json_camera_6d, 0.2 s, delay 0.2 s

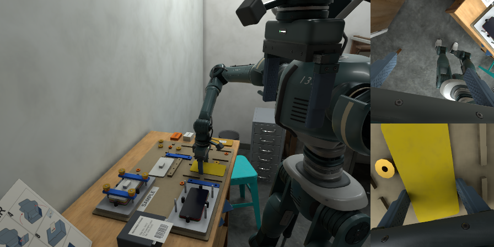R 85 198 1142, 6 89 45, -34 44 -83, 74. L 159 -29 378, 3 92 39, -18 -37 91, 110. Base. Camera 649, -3 -92 -39
{"right": {"position": [0.085, 0.198, 1.142], "rotation": [0.939, 0.104, -0.327, -0.338, 0.443, -0.830], "gripper": 0.074}, "left": {"position": [0.159, -0.029, 0.378], "rotation": [-0.983, 0.097, -0.157, -0.182, -0.374, 0.909], "gripper": 0.110}, "base": [0.000, 0.000, 0.000]}

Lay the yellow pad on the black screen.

{"right": {"position": [0.085, 0.198, 1.142], "rotation": [0.939, 0.102, -0.328, -0.338, 0.450, -0.827], "gripper": 0.066}, "left": {"position": [0.159, -0.029, 0.378], "rotation": [-0.983, 0.097, -0.157, -0.182, -0.374, 0.909], "gripper": 0.110}, "base": [0.000, 0.000, 0.000]}
